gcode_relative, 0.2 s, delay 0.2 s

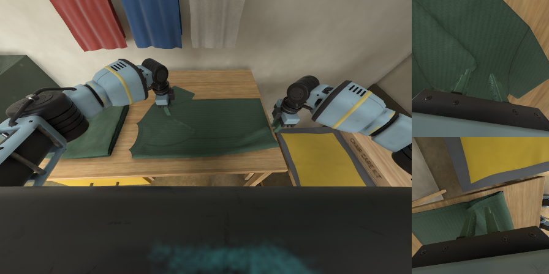R 532 -316 849, 0 0 -100, -100 -3 0, 20. L 638 181 857, 9 -1 -100, 100 3 9, 40. Base. Head 0 57. Camera 157 0 1351, 54 0 -84, 0 -100 0

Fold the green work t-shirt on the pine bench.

T1 G91 G1 X-14.7 Y2.6 Z-13.2 A-0.5 B0.4 C0.0 S9.4
